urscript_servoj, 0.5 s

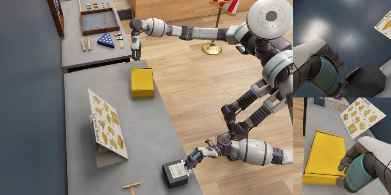R joints 94 49 -35 64 92 -93 -47, 831 -457 175, -12 8 -99, 54 84 1, 15, tips 22 40 153, 30 76 154, 6 76 154. L joints 41 63 -31 112 -51 -53 97, 777 476 85, 83 36 -44, -46 -1 -89, 25, tips 22 -35 153, 30 -80 155, 6 -81 154. Torso joints 377. Base. Camera 1150 1023 1303, -17 -67 -72, -96 27 -2
servoj([1.6483, 0.8485, -0.6082, 1.1105, 1.6113, -1.6247, -0.8194]) # right
rq_move(223) # right
set_thumb([0.022, 0.040, 0.153]) # right
set_index([0.030, 0.076, 0.154]) # right
set_middle([0.006, 0.076, 0.154]) # right
servoj([0.7156, 1.0990, -0.5357, 1.9494, -0.8877, -0.9282, 1.7006]) # left
rq_move(202) # left
set_thumb([0.022, -0.035, 0.153]) # left
set_index([0.030, -0.080, 0.155]) # left
set_middle([0.006, -0.081, 0.154]) # left
set_torso([0.377])
set_base([0.000, 0.000, 0.0000])

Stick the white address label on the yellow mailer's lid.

set_middle([0.006, 0.076, 0.155]) # right
servoj([0.7178, 1.0970, -0.5360, 1.9475, -0.8876, -0.9266, 1.6995]) # left
rq_move(237) # left
set_thumb([0.022, -0.043, 0.153]) # left
set_index([0.030, -0.071, 0.155]) # left
set_middle([0.006, -0.073, 0.154]) # left
